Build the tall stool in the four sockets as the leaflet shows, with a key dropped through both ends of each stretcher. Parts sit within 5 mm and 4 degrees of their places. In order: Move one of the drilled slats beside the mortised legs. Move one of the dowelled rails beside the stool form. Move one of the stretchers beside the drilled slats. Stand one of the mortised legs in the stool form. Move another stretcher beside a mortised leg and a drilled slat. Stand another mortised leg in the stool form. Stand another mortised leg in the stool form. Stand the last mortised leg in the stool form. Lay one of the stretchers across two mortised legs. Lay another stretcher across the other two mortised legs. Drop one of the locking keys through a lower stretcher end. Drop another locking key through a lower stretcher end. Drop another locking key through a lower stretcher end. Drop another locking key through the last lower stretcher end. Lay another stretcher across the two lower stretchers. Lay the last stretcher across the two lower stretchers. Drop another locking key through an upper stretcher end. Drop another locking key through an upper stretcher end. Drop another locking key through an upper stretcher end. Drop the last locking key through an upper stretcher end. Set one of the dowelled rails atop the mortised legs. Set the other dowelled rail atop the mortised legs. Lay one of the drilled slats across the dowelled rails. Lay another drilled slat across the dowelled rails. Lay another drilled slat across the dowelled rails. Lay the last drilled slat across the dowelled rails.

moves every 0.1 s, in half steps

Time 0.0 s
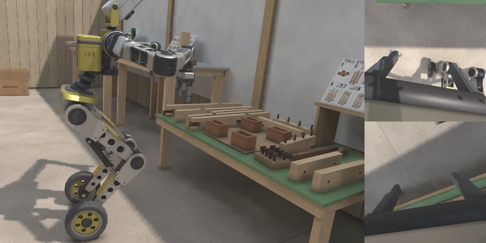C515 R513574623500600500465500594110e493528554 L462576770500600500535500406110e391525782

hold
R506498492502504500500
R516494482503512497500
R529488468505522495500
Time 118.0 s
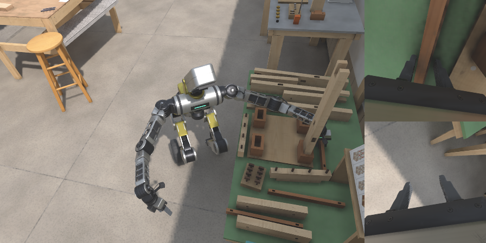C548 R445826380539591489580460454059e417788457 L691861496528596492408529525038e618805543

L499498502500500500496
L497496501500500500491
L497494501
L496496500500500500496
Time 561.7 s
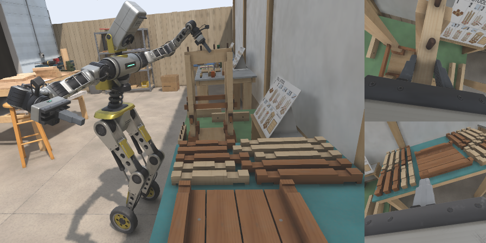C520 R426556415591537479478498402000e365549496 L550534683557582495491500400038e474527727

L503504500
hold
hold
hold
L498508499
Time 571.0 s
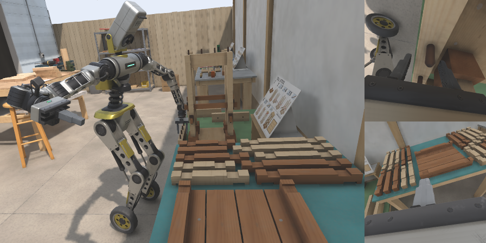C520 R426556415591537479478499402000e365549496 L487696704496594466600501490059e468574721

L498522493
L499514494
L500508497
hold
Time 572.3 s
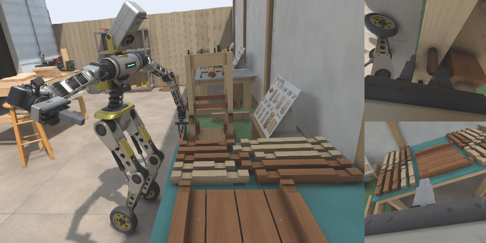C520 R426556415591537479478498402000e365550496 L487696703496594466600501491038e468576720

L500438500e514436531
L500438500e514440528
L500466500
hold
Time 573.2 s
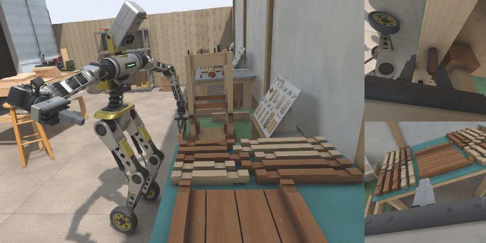C520 R426556415591537479478498402000e365550496 L487687703496594466600501491038e469566725

Le480506512
Le481506511
Le481506511
Le479508511
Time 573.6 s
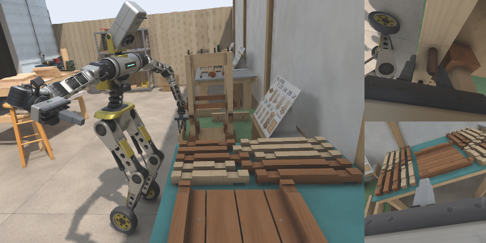C520 R426556415591537479478498402000e365549496 L487687703496594466600501491038e465568727

hold
Le481508508
Le474510510
hold
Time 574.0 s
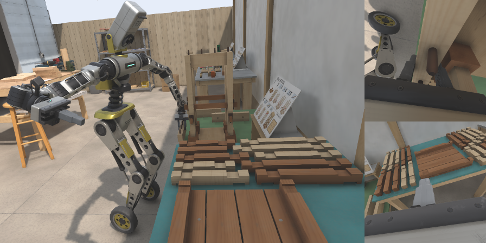C520 R426556415591537479478498402000e365549496 L487687703496594466600501491038e460570729

hold
hold
hold
L493486522504494501500
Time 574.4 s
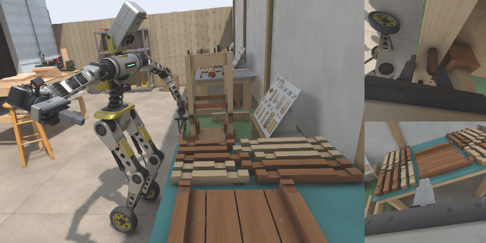C520 R426556415591537479478498402000e365549496 L487687703496594466600501491038e460570729

L486472545509486502500
L480460568516480502500
L475452577518476504500
L475448584518476504500
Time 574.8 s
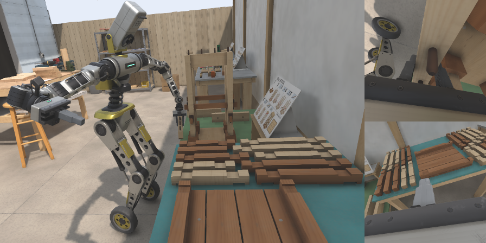C520 R426556415591537479478498402000e365549496 L483680716499597475600502505038e458559735

L476450583518476504500
L477452581518476504500
L479452580519476502500
L479454582518478504500
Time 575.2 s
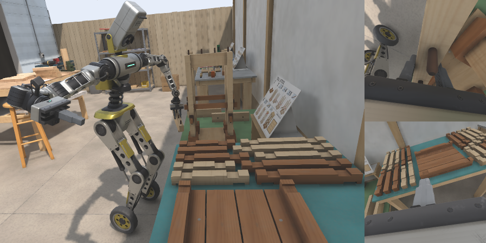C520 R426556415591537479478498402000e365549496 L478670734500599488597503523038e455547739

L482454582516478502500
L484452586517478501500
L486450590517478501500
L489450593516476499500
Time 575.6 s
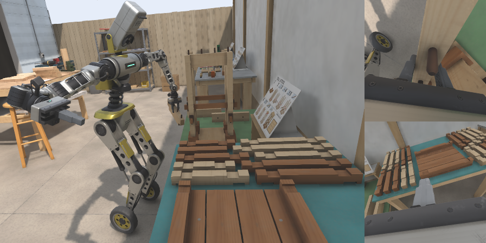C520 R426556415591537479478498402000e365549496 L475660752500600501592500540038e453537740

L491450597517476498500
L495450600518476499500
L500450601518474499500
L504450602518474496500
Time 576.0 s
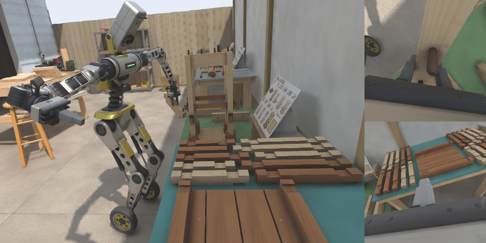C520 R426556415591537479478498402000e365549496 L473650773500599513583493556038e451531741

L508450600518474496500
L514448597518474496500
L520446592516476495500
L524446587515476494500
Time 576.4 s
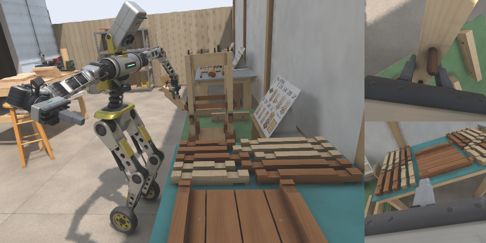C520 R426556415591537479478498402000e365549496 L476639794499597525570483569038e451531741

L530444579513476493500
L536440571512478494500
L540432566511480493500
L542426553510478490500
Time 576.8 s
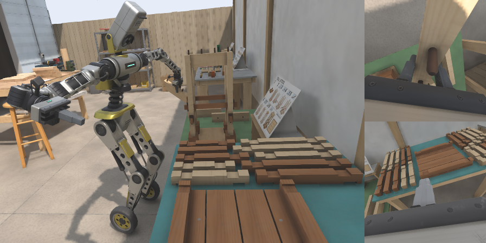C520 R426556415591537479478498402000e365549496 L483627809499595532556474578038e452535740

L548418542509478489500
L549412528509480489500
L551408516506480489500
L550402504504482488500
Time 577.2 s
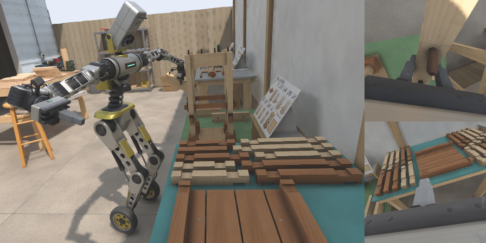C520 R426556415591537479478498402000e365549496 L494609816500593537541466585038e454535740

L547402491503486490500
L548400481503488490500
L546402473500488490500
L544404466499490489500
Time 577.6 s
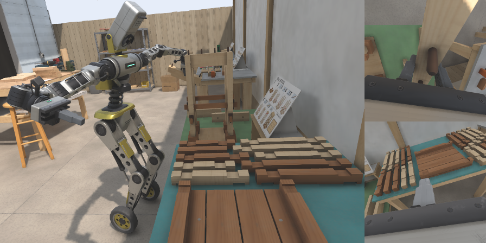C520 R426556415591537479478498402000e365549496 L504588812503592538528462588038e453527739

L542406462499490489500e494462495
L540404458499492489500
L538406454497494490500
L535408449497494490500
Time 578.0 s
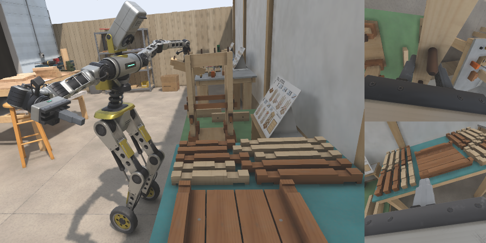C520 R426556415590537479478498402000e365550496 L513569804508593537520462590038e452519738

L535410446497494490500
L536410444496494492500
L534410443496494492500
L534412440496496489500
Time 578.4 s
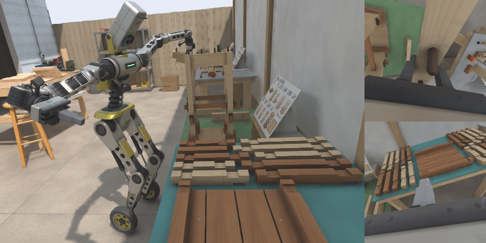C520 R426556415590537479478498402000e365550496 L520550792511593535513464592038e454509734

L532412439496496489500
L534414437495496491500
L535416436493498489500
L534418433494498488500
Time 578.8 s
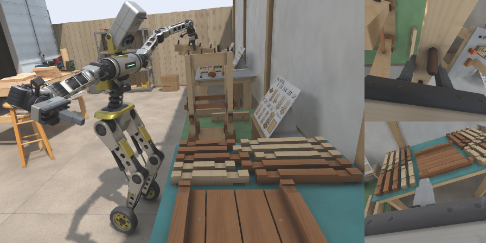C520 R426556415590537479478498402000e365550496 L527534780517593532508466594038e457500727

L534418433494498488500
L537420430494500488500
L539426427493500487500
L545434423491502485500
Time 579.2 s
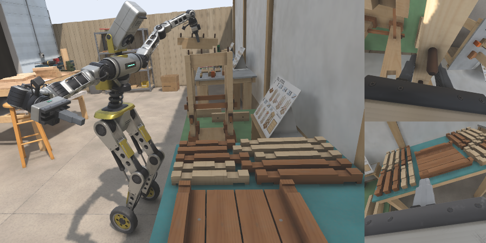C520 R426556415590537479478498402000e365550496 L536516763526593527503471596038e462493719

L550442422489504484500
L559466424486508482500
L560490430485510481500
L550510445485510483500
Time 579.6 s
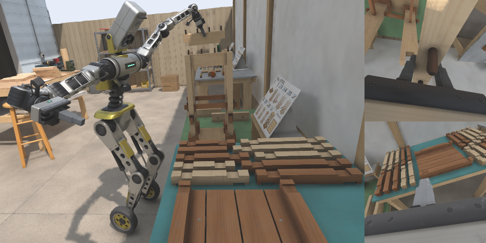C520 R426556415590537479478498402000e365550496 L548508747539591516505480598038e468492712

L536522460487510487500
L519534479
L505538494
L499532502500502500500
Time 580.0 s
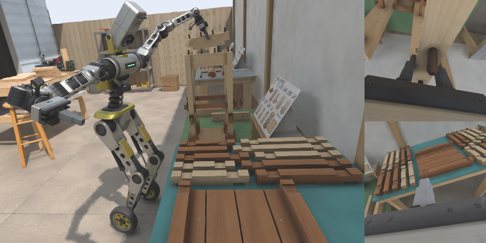C520 R426556415591537479478498402000e365550496 L554515742545589509508486599038e465493716

L498522499
L498516499
L498508499
L497502500
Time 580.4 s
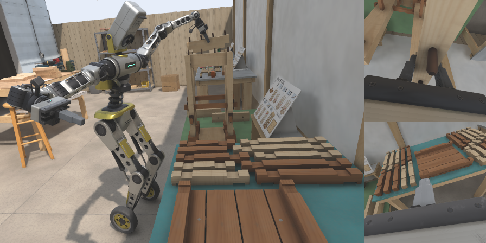C520 R426556415591537479478498402000e365550496 L554520742545589509509486599038e463494719

hold
hold
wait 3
L498494499
hold
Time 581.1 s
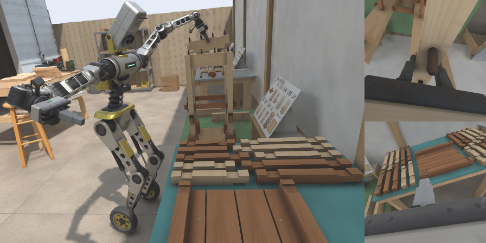C520 R426556415591537479478498402000e365550496 L554520742545589509509486599038e463494719

hold
hold
L497504500
L498510503
L499510504498498499500
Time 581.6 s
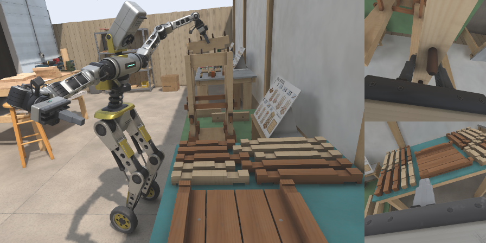C520 R426556415591537479478498402000e365550496 L553521742545589509509486599038e462495720

L498508503
L499506502
L499504502
L500504500
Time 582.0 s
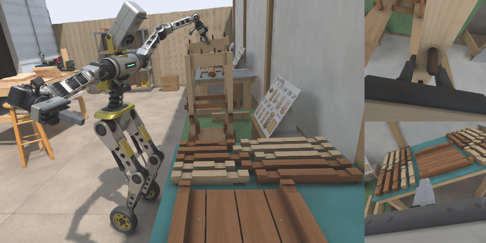C520 R426556415591537479478498402000e365550496 L554524743545589508509486599038e462496721

L498502499
L498500496
L496498495
L498498493
